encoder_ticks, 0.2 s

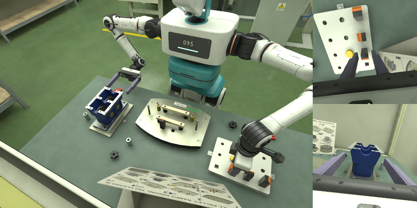R joints 13 91 -93 135 -87 -80 -44, 346 -334 131, 100 9 0, 9 -100 0, 128. L joints 105 63 -116 99 -85 76 -50, 458 359 76, 0 0 -100, 100 9 0, 44. Torso joints 347. Base. Camera 818 277 796, -53 -39 -75, -51 85 -8
2192,3087,985,3588,1053,1143,1552,128,3238,2760,731,3176,1078,2918,1474,44,347,0,0,2048

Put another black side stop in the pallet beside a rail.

2192,3087,985,3587,1052,1143,1552,128,3235,2759,731,3175,1076,2915,1474,4,347,0,0,2048
